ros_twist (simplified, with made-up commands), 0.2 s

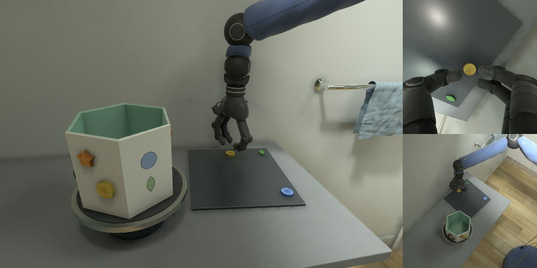R 883 -344 44, 0 0 -100, 100 0 0, 31, tips 0 -28 159, 15 26 161, -15 26 161. Camera 346 129 408, 76 -50 -42, -54 -84 2

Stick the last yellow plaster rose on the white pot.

twist: {linear: {x: 0.000, y: -0.003, z: -0.077}, angular: {x: 0.01, y: 0.01, z: 0.04}}
gripper: {position: 0.031}
thumb: {thumb_x: 0.000, thumb_y: 0.000, thumb_z: 0.000}
index: {index_x: 0.000, index_y: 0.000, index_z: 0.000}
middle: {middle_x: 0.000, middle_y: 0.000, middle_z: 0.000}
